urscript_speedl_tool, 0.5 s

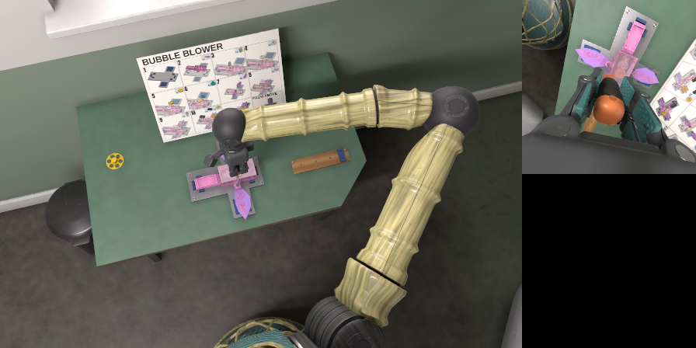R -72 1192 472, 0 100 0, -33 0 95, 30. Base. Camera 2141, 0 94 35, 100 0 0

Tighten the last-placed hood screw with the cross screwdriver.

speedl(in_tool([0.006, 0.004, 0.000, 0.00, 0.00, -1.91]), a=5)
rq_move(209)
set_base([0.000, 0.000, 0.000])
